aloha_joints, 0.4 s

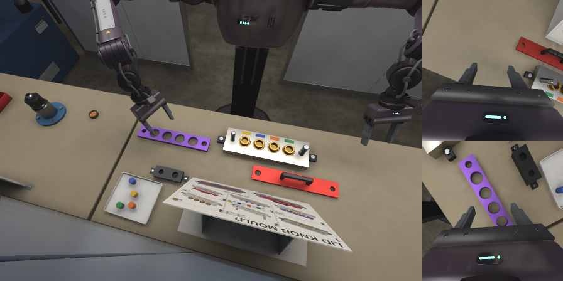R joints 92 83 -101 114 -62 8 -118, 442 -301 101, 20 34 -92, 86 -51 0, 81. L joints 119 105 -117 127 -69 -22 -59, 421 433 142, 49 12 -87, 25 -97 1, 70. Torso joints 756. Base. Camera 825 -18 767, -45 -12 -88, -17 98 -4
[2.069, 1.836, -2.042, 2.210, -1.208, -0.393, -1.022, 0.63, 1.607, 1.442, -1.757, 1.993, -1.078, 0.132, -2.051, 0.74, 0.756, 0.000, 0.000, 0.000]

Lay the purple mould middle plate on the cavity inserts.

[2.067, 1.836, -2.043, 2.213, -1.206, -0.398, -1.020, 0.63, 1.661, 1.298, -1.855, 1.919, -1.096, 0.193, -2.257, 0.74, 0.757, 0.000, 0.000, 0.000]
